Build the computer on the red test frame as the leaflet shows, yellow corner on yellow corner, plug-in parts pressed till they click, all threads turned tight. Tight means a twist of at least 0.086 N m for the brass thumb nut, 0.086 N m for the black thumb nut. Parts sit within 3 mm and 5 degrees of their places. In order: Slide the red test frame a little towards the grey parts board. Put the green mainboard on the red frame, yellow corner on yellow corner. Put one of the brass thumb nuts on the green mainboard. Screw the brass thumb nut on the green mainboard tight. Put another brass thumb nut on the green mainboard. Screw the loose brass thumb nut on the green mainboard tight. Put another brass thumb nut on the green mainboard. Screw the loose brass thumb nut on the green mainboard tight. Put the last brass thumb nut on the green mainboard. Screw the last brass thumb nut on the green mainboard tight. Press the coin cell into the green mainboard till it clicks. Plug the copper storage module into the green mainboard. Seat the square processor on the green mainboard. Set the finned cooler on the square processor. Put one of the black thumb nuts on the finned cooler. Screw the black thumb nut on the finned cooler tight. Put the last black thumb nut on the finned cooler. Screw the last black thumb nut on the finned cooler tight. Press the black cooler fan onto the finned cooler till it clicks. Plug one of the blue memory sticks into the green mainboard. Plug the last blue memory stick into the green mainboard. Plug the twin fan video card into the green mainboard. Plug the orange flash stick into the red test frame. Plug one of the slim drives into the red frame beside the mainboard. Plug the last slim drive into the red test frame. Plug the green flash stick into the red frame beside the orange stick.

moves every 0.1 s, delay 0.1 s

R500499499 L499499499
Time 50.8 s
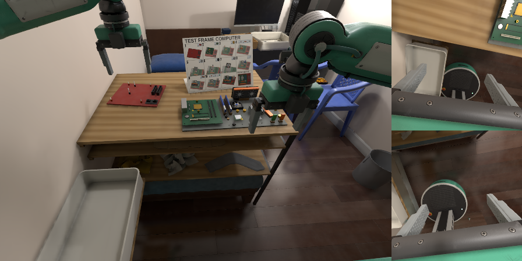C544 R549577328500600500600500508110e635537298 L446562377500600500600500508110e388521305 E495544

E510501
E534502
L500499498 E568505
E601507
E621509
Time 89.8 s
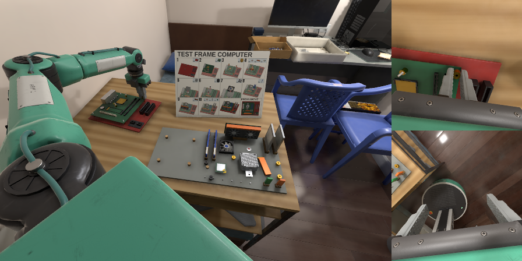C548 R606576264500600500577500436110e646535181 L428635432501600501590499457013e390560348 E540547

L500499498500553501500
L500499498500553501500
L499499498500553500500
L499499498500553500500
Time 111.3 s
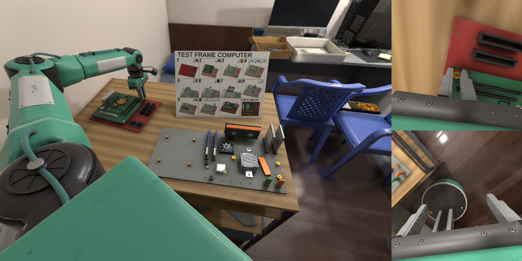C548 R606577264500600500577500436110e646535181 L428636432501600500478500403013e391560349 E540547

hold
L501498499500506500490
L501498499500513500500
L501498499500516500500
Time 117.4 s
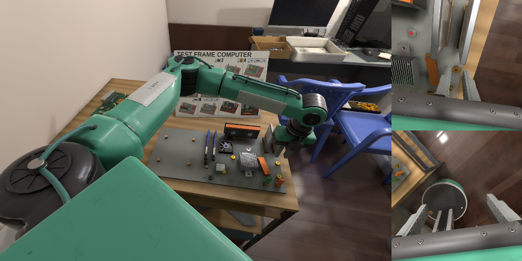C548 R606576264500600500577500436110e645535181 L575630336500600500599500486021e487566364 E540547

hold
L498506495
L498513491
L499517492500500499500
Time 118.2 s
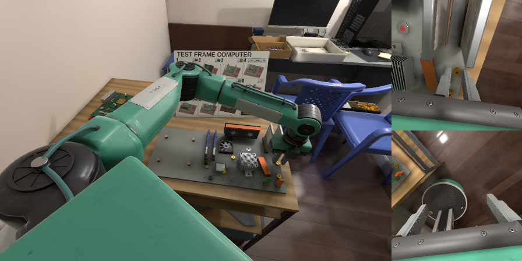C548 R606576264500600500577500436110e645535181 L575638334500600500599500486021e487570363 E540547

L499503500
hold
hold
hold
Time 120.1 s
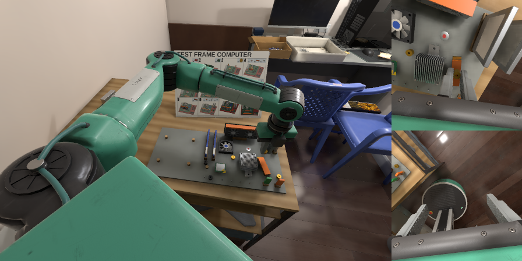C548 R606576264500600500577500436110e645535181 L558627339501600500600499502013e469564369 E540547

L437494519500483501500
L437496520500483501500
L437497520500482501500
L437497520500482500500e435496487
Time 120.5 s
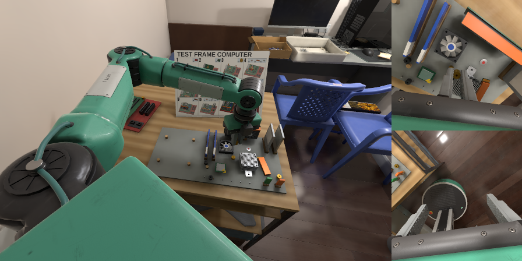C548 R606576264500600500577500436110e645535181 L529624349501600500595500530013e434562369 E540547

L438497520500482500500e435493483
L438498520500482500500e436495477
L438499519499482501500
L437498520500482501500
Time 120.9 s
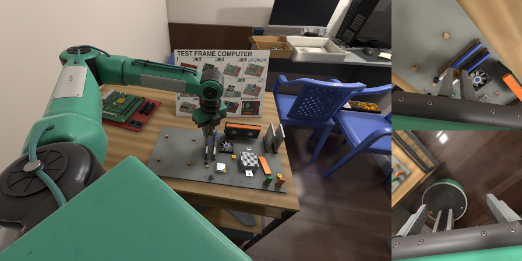C548 R606576264500600500577500436110e645534181 L506623356501600500586499551013e413560362 E540547

L438500519500482501500
L438499520500482500500
L439499520500482500500
L438499520500481501500e458498461
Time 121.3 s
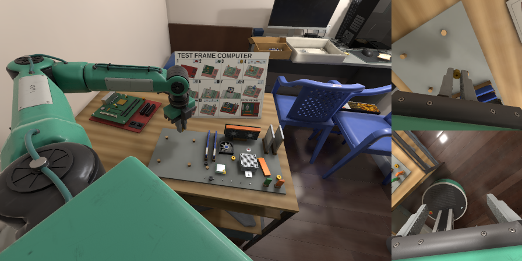C548 R606577264500600500577500436110e646535181 L481625365501600499570500572013e389560347 E540547

L438500520500481501500e463498461
L438500520500481501500e468498463
L439500520501481500500e473497465
L439501520501480500500e477499467
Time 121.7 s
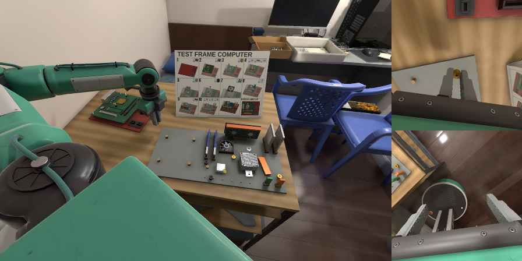C548 R606576264500600500577500436110e646534181 L455623374501600499548500588013e373557330 E540547

L439501521500480501500e480499470
L439501521500481501500
L439501521501480501500
L439501520501480501500
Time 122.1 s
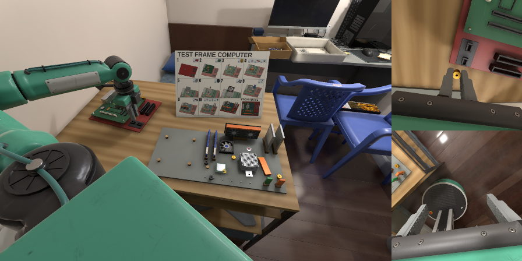C548 R606576264500600500577500436110e646535182 L426625384501600499517501598013e363556314 E540547

L439501520500480500500e493501486
L439502521500479500500e495502489
L440503521501479501500e497502494
L440503520501479501500
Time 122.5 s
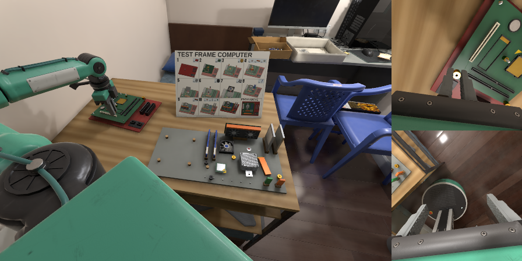C547 R606576264500600500577500436110e646535182 L403626392501600499491501600013e361556310 E540547

L443503520501480501500
L451503517500483501500
L463504513500487501500
L477506508501492501500
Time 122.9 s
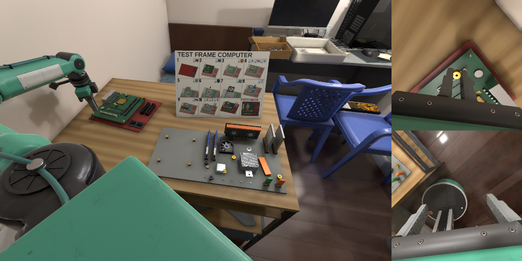C547 R606576264500600500577500436110e646535182 L380628400501600499463501593013e361556310 E540547

L490509503501496501500
L498506500
hold
L500499499
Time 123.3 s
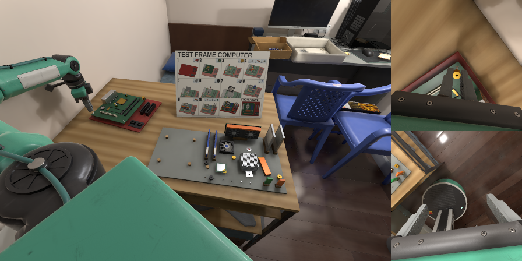C548 R606576264500600500577500436110e646535181 L374631403500600500456500590013e362556312 E540547

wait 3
L501498498
L502498498
L502498498
hold
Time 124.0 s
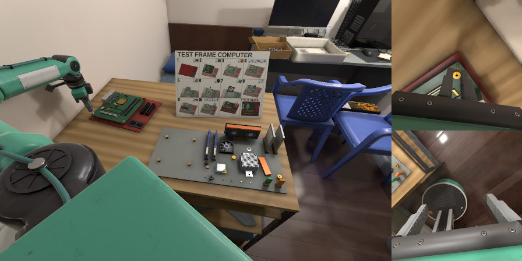C548 R606576264500600500577500436110e646535181 L374631403500600500456500590013e362556312 E540547

hold
hold
L499499499
L498501499
L498503500
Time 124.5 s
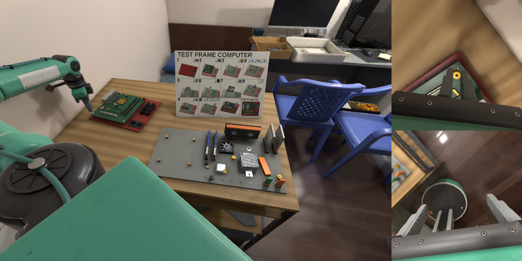C548 R606576264500600500577500436110e646535181 L374631403500600500456500590013e362556312 E540547

L499503499
L500503499
L500503498
L500503499
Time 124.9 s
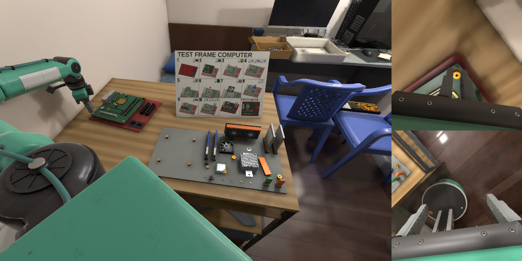C548 R606576264500600500577500436110e646535181 L374633403500600500456500590013e362556313 E540547

L500503499
L500504499e500503500
L500504499e500504500
L500502499
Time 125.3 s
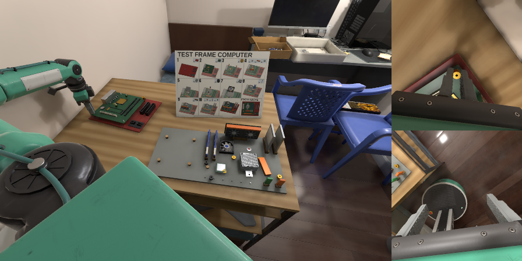C548 R606576264500600500577500436110e646535181 L373635403500600500456500590013e362557313 E540547

L500498499
hold
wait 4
L500499499501524500506
L500499499500548500500
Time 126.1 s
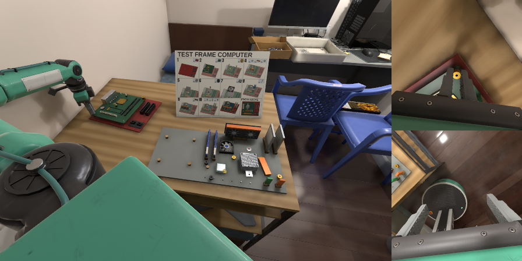C548 R606576264500600500577500436110e646535181 L373636403500600500456500590013e362557313 E540547

L500499498500557500500
L500499498500556500500e499502500
L500499498500555500500
L500499498499554500500
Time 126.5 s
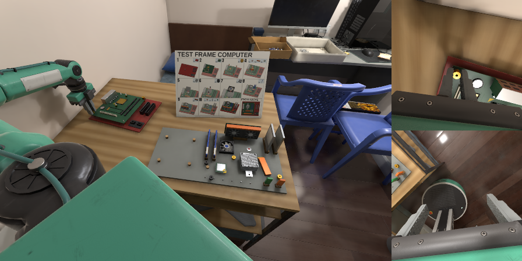C548 R606576264500600500577500436110e646535181 L373636403500600501537499593014e362557312 E540547

L500499498499555500500e500502503
L500499498500555500500
L500499498500554500500
L500499498500554500500
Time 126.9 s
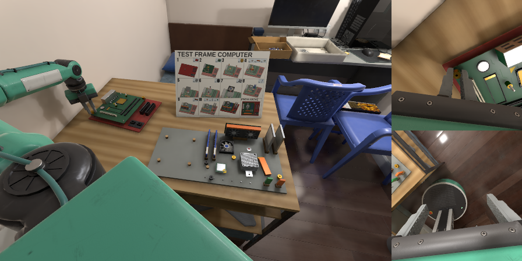C548 R606576264500600500577500436110e646535181 L373636403501600501588499547014e362557312 E540547

L500499498500555501500e500501501
L500499499500551501500
L500499499500533500500
hold
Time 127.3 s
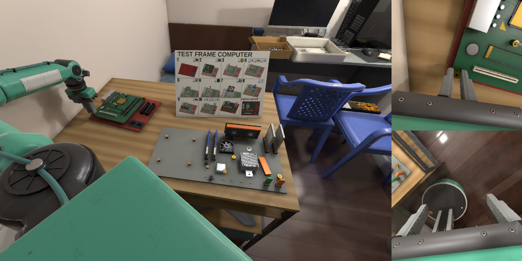C548 R606576264500600500577500436110e646535181 L373635403500600501596500473013e362557312 E540547

L500499499500502500500
hold
L500499499500500500510
L500499499500498500505
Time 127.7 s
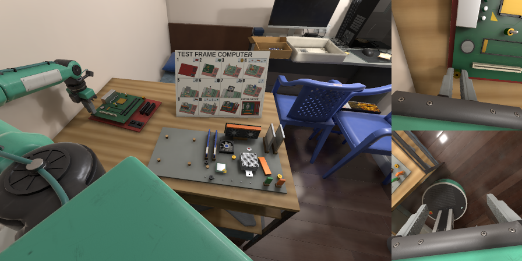C548 R606576264500600500577500436110e646535182 L373635403501600500593499462013e362557313 E540547

L500499499500493500500
L500498498500476500500e499501500
L500498498500458500500
L500499499500448500500
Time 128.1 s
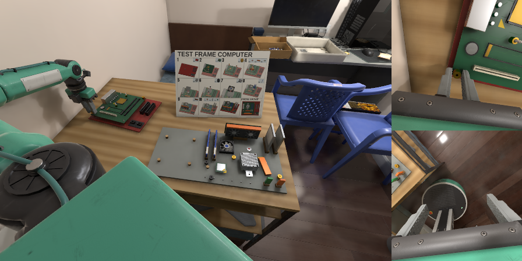C548 R606576264500600500577500436110e646535181 L373636403501600500599499485018e362557313 E540547

L500499499500447500500e500500501
L501498499500446500500
L500498499500447500500
L500499499500447500500e499501501
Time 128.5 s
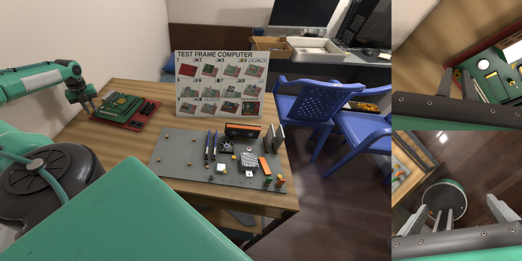C548 R606576264500600500577500436110e646535181 L373636403501600500576499565018e362557313 E540547

L500499499501447500500
L500499499501447500500
L500499498500446500500
L500498499500446500500e500501502
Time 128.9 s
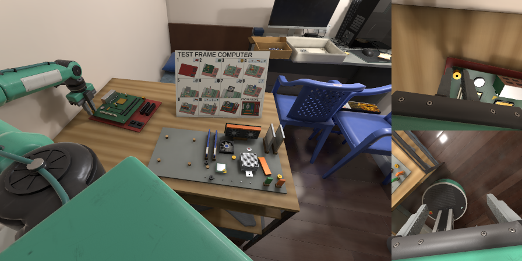C548 R606576264500600500577500436110e646535181 L373636403501600501518499598018e362557313 E540547

L500498499500450500500
L500498498500468500500
hold
hold
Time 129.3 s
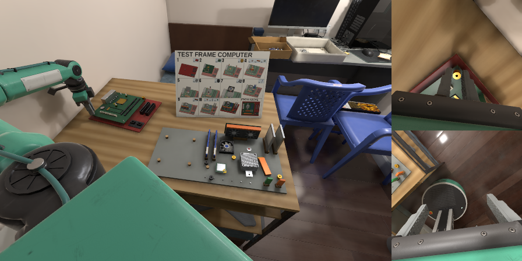C548 R606576264500600500577500436110e646535181 L373636403501600500461500592018e362557313 E540547

L500499499501500500500
hold
L500499499500500500500
L500498499500501500491
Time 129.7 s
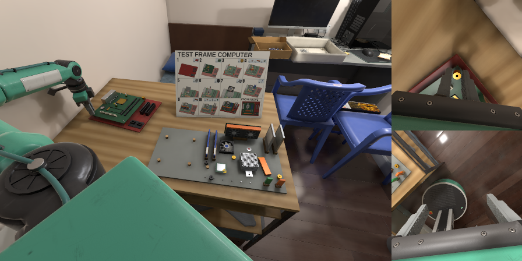C548 R606576264500600500577500436110e646535181 L373636403500600501461500592018e362557313 E540547

L500498499500502500500
L500499499500507500500
L500499499500524500500
L500499499500542500500
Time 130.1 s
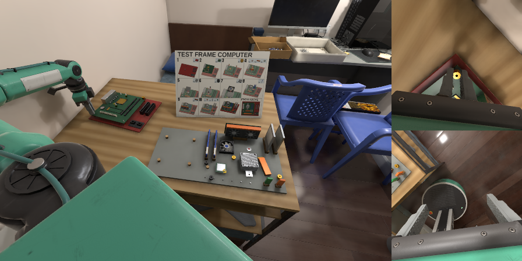C548 R606576264500600500577500436110e646535181 L373636403501600500469500595013e362557313 E540547

L500499499500551500500e499503500
L500499499500553500500
L500499499500554500500
L500499499500553500500
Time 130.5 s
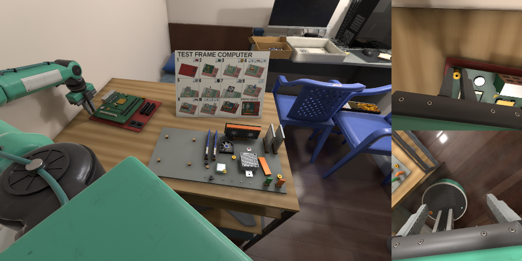C548 R606576264500600500577500436110e646535181 L373636403501600500540499591013e362557313 E540547

L500499499500553501500e499502501
L500499498500554501500
L500499498500554500500
L500499498500553500500
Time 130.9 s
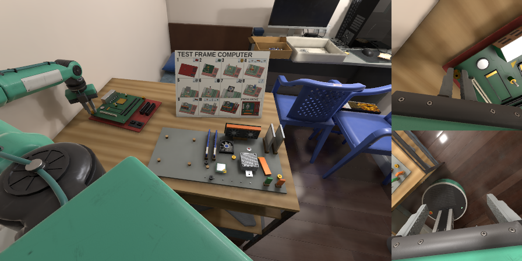C548 R606576264500600500577500436110e646535181 L373636403500600501593500537013e362558313 E540547

L500499498500553500500e499502501
L500499498500550500500
L500499498500532500500
hold
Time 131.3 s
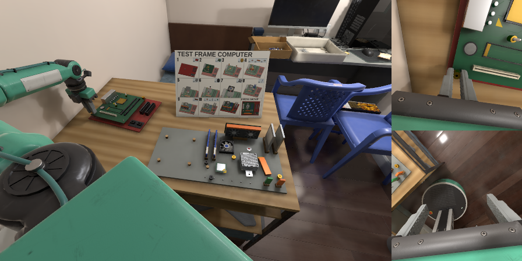C548 R606576264500600500577500436110e646535181 L374636403501600501594499466013e362558312 E540547

L499499498500502501500
hold
hold
L500499499500498500510
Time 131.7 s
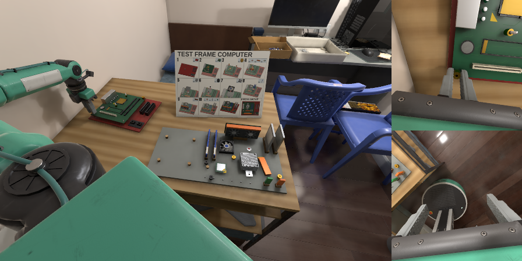C548 R606576264500600500577500436110e646535181 L373636403500600501592500462013e362557312 E540547

L500499499500492500505
L500499499500475500500
L500498499500458500500e500501502
L500498499500449500500
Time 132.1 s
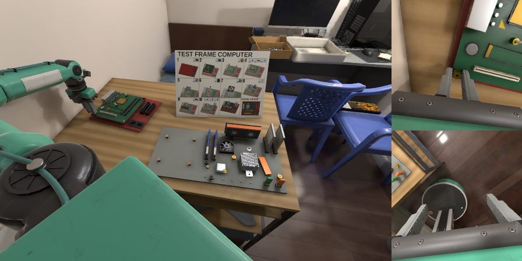C548 R606576264500600500577500436110e646535181 L373636403500600501599500485018e362557313 E540547

L500498499500446500500
L500499498500446500500e499500501
L500498499501447500500
L500498499501447500500
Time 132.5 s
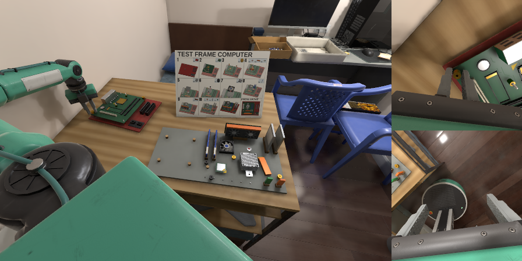C548 R606576264500600500577500436110e646535181 L373636403500600500582500558018e362557313 E540547

L500499498500446499500
L501499499500447499500e500501501
L500499499500447500500
L500498499500447500500
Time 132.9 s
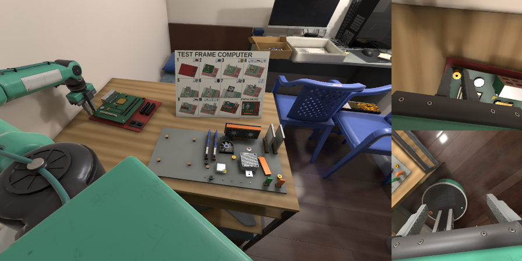C548 R606576264500600500577500436110e646535182 L373636403501600500518500598018e362557313 E540547

L500498498501450500500
L500498498501468500500
L500499498500487500500e499504500
hold
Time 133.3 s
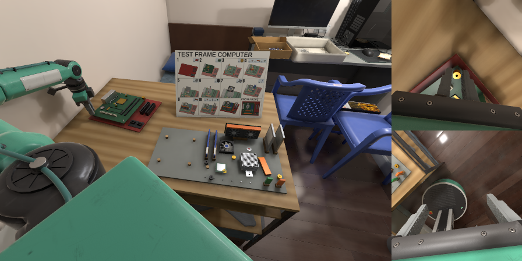C548 R606576264500600500577500436110e646535182 L373636403501600501462500592018e362556313 E540547

hold
L500499499500503500492
L500498499500508500500
L500498499500524500500
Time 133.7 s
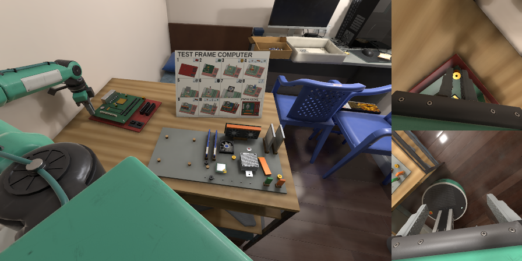C548 R606576264500600500577500436110e646535181 L373636403501600500464500593014e362557313 E540547

L500498499500542500500
L500498499500551500496
L500498499501553500500
L500498499501553500500e499503501
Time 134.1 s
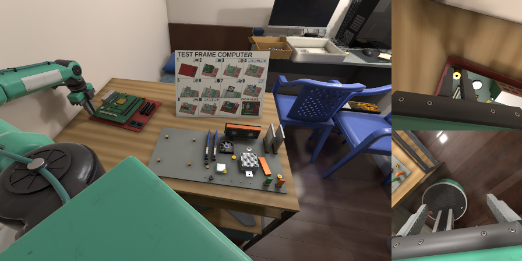C548 R606576264500600500577500436110e646535181 L373636403501600500522500598013e362557313 E540547

L500498499500553500500
L500498499500554501500
L500498499500554501500
L500498499500554500500e499502501
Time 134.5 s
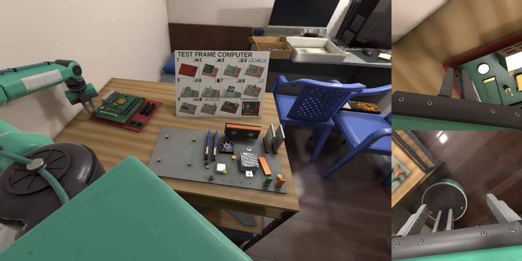C548 R606576264500600500577500436110e646535181 L373636403500600501584499554013e362557313 E540547

L500498499500553500500
L500498499500553500500
L500498499500550500500e499501501
L500498499500532501500
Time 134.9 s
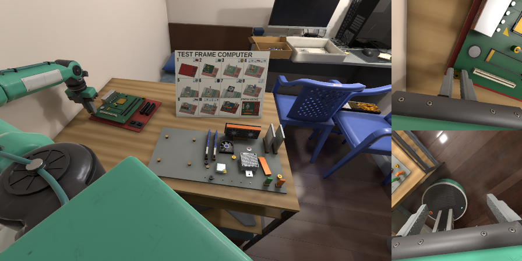C548 R606576264500600500577500436110e646535181 L374636403501600500598499480013e362557313 E540547

hold
L500498499500502500500
hold
hold
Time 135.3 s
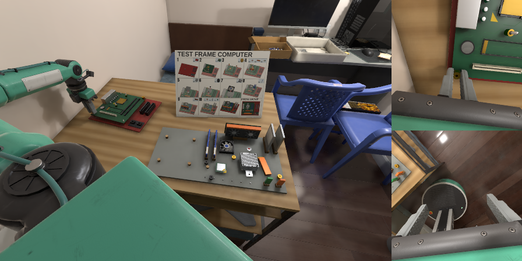C548 R606576264500600500577500436110e646535181 L374636403501600500592499462013e362558313 E540547

L500498499501498500510
L500498499501493500505
L500499498500475500500
L500499498500458500500
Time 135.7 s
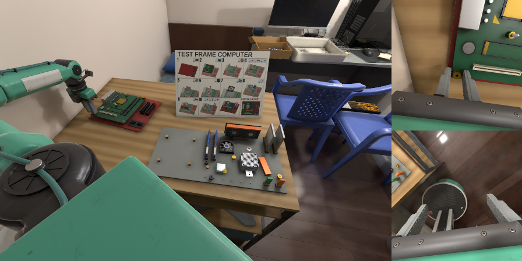C548 R606576264500600500577500436110e646535182 L374636403501600501595500469018e362558313 E540547

L500499499500449500500e500500501
L500498499500447500500
L500498499500446500500
L500499498500447500500e499500500
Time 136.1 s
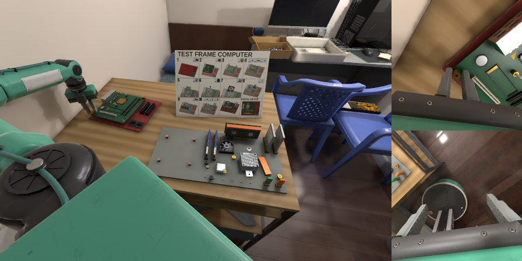C548 R606576264500600500577500436110e646535181 L373636403500600500591500541018e362557313 E540547

L500499499501447500500
L500498499501447500500
L500499498500447500500e500501501
L500498498500446499500
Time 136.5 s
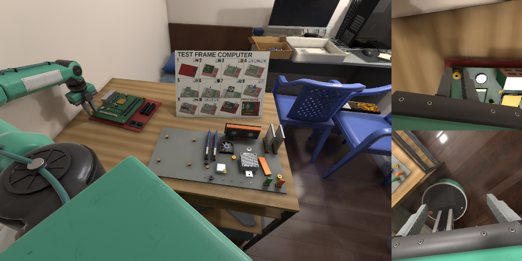C548 R606576264500600500577500436110e646535181 L373636403500600500528500596018e362557313 E540547

L500498499500446500500
L500498499500450500500
L500499499501468500500
hold
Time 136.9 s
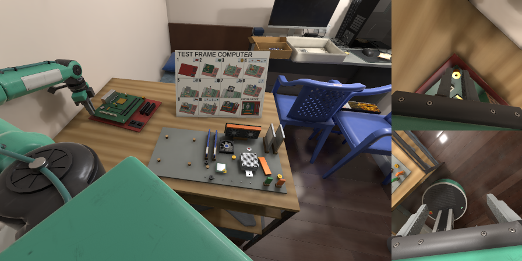C548 R606576264500600500577500436110e646535181 L373636403501600500466500594018e363556313 E540547

hold
hold
L501499498500502500492
L501499498500507500500
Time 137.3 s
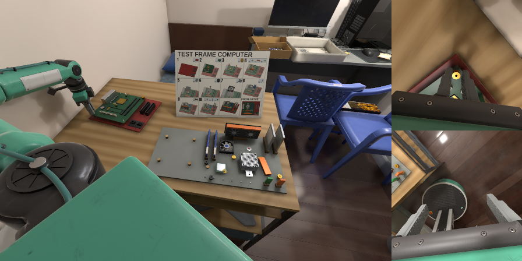C548 R606576264500600500577500436110e646535181 L373636403500600501462500592018e362556313 E540547

L500499499500524500500e500503502
L500499499500542500500
L500499499500552500496
L500499499500554500500e500502501
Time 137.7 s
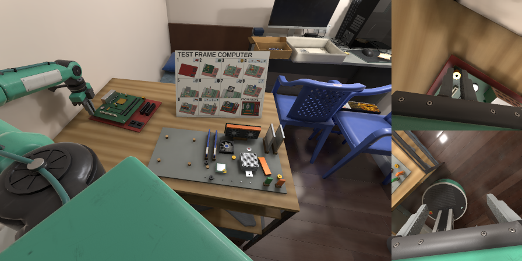C548 R606576264500600500577500436110e646535182 L373636403501600501503499600013e362557313 E540547

L500499499500553500500
L500499499500553500500
L501499499500554500500
L501499498500554501500e500502501
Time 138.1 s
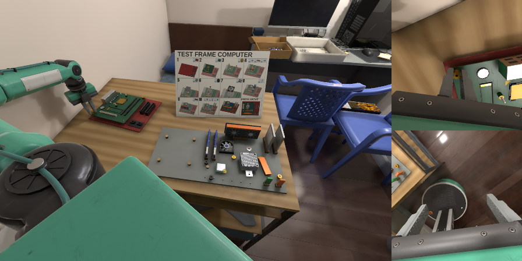C548 R606576264500600500577500436110e646535181 L373636403501600501572499569013e362557313 E540547

L501499498500553501500
L500499498500553500500
L500499498500554500500e500502502
L500499498500550500500
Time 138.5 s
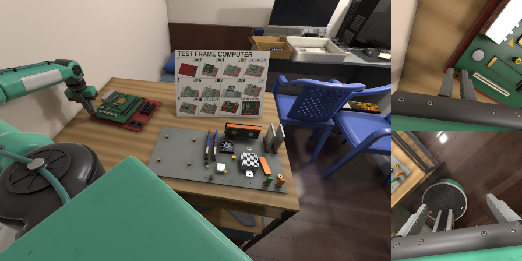C548 R606576264500600500577500436110e646534181 L374635403501600501600499499013e362557313 E540547

L500499498500532500500
hold
hold
hold
